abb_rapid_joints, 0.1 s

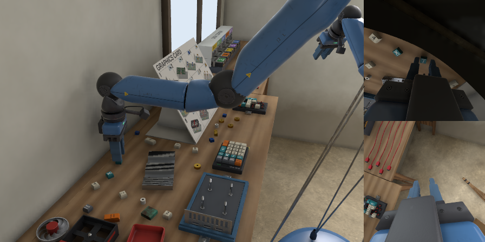R joints 29 -8 138 0 -95 0, 411 -398 191, 50 -27 -82, -48 -88 0, 28. L joints 38 31 62 0 -93 10, 501 550 32, 0 0 -100, 74 -67 0, 28. Torso joints 702. Base. Camera -238 895 564, 69 -56 -47, -63 -78 0
T_ROB_R: MoveAbsJ [29.0,-8.4,138.1,0.2,-95.2,-0.4], vmax, fine, tool0;
T_ROB_R: g_MoveTo 27.5;
T_ROB_L: MoveAbsJ [38.4,31.0,62.5,-0.2,-93.4,9.7], vmax, fine, tool0;
T_ROB_L: g_MoveTo 27.9;
Set_torso [701.6];
Set_base [0.0,0.0,0.0];

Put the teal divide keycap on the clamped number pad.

T_ROB_L: MoveAbsJ [38.5,31.5,59.6,-0.2,-91.2,9.5], vmax, fine, tool0;
Set_base [-0.2,0.0,0.0];
